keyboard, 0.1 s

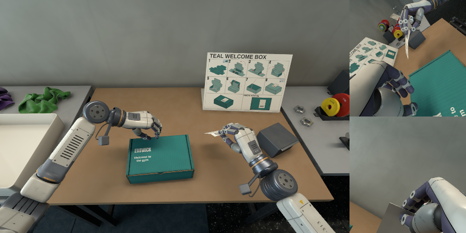R 176 492 358, -45 52 72, -13 -84 53, 0, tips 15 41 123, 21 53 125, 4 53 125, -13 53 121, -27 50 110. L -86 527 370, 30 95 6, -93 31 -18, 16, tips 15 -31 125, 21 -62 125, 4 -63 125, -12 -63 121, -27 -65 109. Base. Head 6 48. Camera 671, 0 74 67, 100 0 0

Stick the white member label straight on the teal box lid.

R> a33 s6 e2
